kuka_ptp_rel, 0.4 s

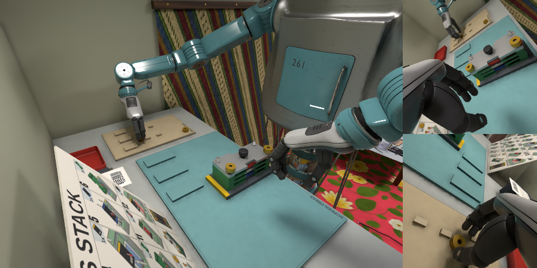R joints 57 37 -37 43 88 -80 -87, 553 -358 39, 0 0 -100, 26 97 0, 30, tips 15 24 124, 24 69 125, 7 69 125. L joints 35 43 -27 120 73 -83 -23, 414 171 152, 0 0 -100, -34 94 0, 33, tips 15 -23 125, 24 -71 126, 7 -71 125. Torso joints 321. Base. Camera 752 322 443, -49 -70 -52, -82 57 0

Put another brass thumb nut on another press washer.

R: PTP_REL {A1 0.09, A2 -1.49, A3 0.01, A4 -3.67, A5 -0.33, A6 0.93, A7 -2.73}
